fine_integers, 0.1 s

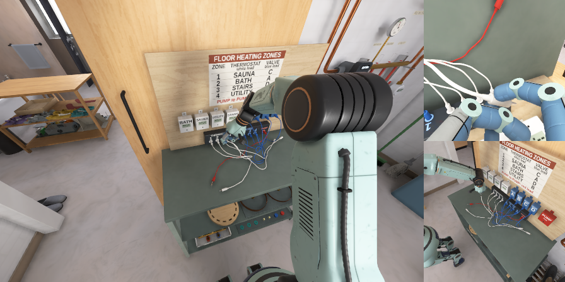R 556 -40 194, 23 33 -92, 55 73 40, 18, tips 0 28 101, 11 2 133, -12 3 133. Base. Camera 53 186 685, 72 -21 -66, -28 -96 0
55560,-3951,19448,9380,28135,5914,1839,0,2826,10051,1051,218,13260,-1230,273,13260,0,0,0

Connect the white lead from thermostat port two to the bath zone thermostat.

58006,-353,19470,11803,26878,5676,386,0,2818,10058,61,70,12726,-209,87,12680,-6,1,0
